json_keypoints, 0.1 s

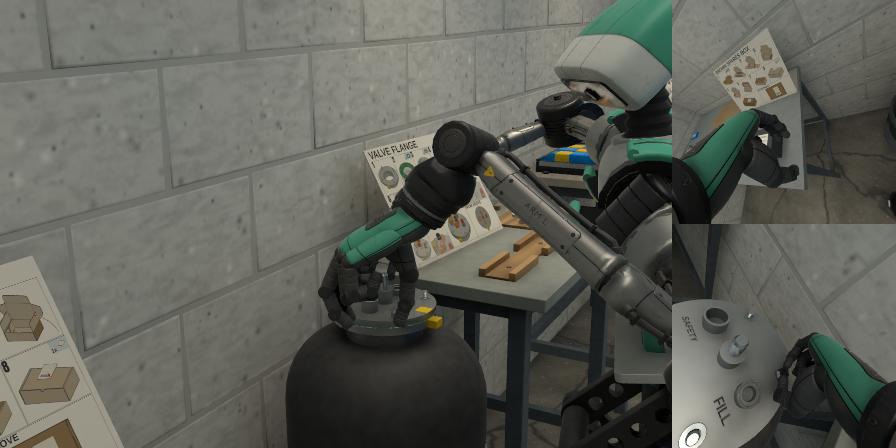R 535 -245 32, -1 0 -100, 94 34 -1, 4, tips 17 34 106, 18 62 108, 7 43 73, -10 40 65, -22 39 58. L 339 399 231, 0 -1 -100, -99 -17 1, 44, tips 15 -17 125, 24 -76 125, 6 -77 125, -10 -40 66, -22 -39 60. Base. Camera 91 1214 567, 33 -91 -26, -94 -33 -3
{"right": {"points": [535.9, -244.7, 151.9, 523.9, -248.9, 32.0, 546.4, -240.9, 31.8], "thumb": [17.4, 33.9, 105.6], "index": [17.9, 62.0, 107.7], "middle": [6.7, 43.5, 72.6], "ring": [-10.1, 40.5, 64.5], "little": [-21.5, 39.2, 58.3]}, "left": {"points": [340.0, 400.1, 351.2, 307.8, 393.8, 231.4, 371.1, 404.7, 231.0], "thumb": [15.1, -17.2, 124.5], "index": [23.8, -76.1, 125.4], "middle": [6.4, -76.7, 125.4], "ring": [-9.6, -40.4, 66.4], "little": [-21.7, -39.5, 59.6]}, "base": [0.0, 0.0, 0.000]}

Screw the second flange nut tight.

{"right": {"points": [534.7, -244.4, 151.6, 524.0, -245.8, 31.6, 543.8, -243.2, 31.5], "thumb": [18.1, 38.8, 103.4], "index": [18.7, 55.9, 104.9], "middle": [6.7, 43.5, 69.6], "ring": [-10.1, 40.5, 61.5], "little": [-20.5, 40.2, 55.3]}, "left": {"points": [339.6, 400.2, 351.4, 307.4, 393.8, 231.5, 370.7, 404.7, 231.2], "thumb": [15.1, -17.3, 124.5], "ring": [-9.6, -40.4, 66.5], "little": [-21.3, -39.5, 58.9]}}
